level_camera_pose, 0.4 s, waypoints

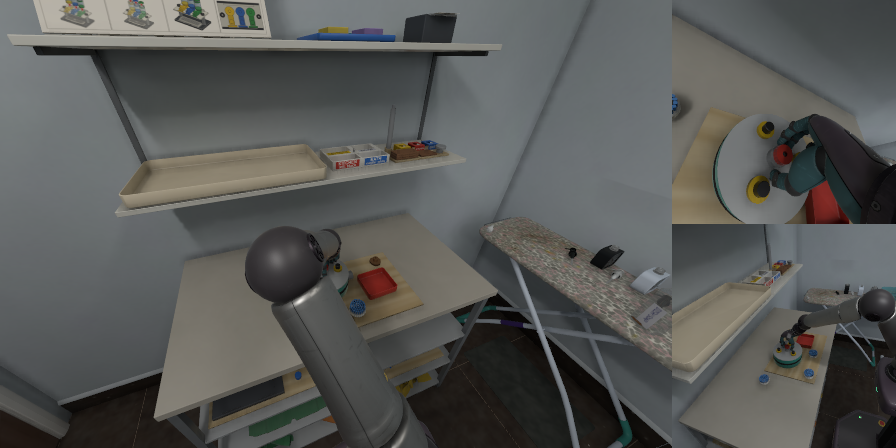R -40 631 629, 0 100 -2, -1 2 100, 37, tips 15 20 124, 24 73 125, 7 73 125, -10 40 65, -21 39 59. Base. Camera 741, 0 57 82, 100 0 0
R490658407500600498499502600037t500500500i500500500m500500500r500500500l500500500 B500500500

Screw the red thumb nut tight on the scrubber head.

R490656408500600499424501565038i500501500m500501500r500500501 B499500500
